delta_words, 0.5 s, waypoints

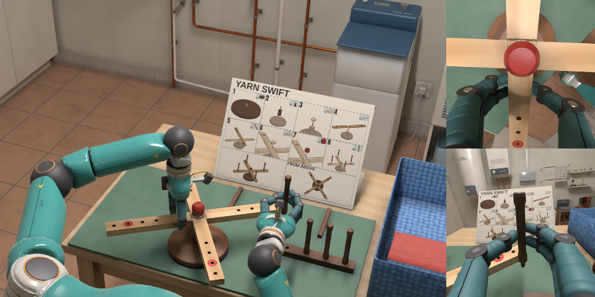R 174 1040 1299, 27 1 96, 96 2 -27, 6, tips 0 -10 144, 12 12 146, -12 12 146. L -86 1111 1295, -1 100 0, 20 0 -98, 27, tips 0 22 145, 12 -23 146, -12 -23 147. Base. Camera 1225, 1 57 82, 100 -2 0

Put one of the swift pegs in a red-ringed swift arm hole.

R left 40 up 14 away 42 ccw 1 tipleft 1 close 6t500530482i500474487m500476487 L right 0 tipaway 0 close 15t500468483i500528488m500528488 B501500500
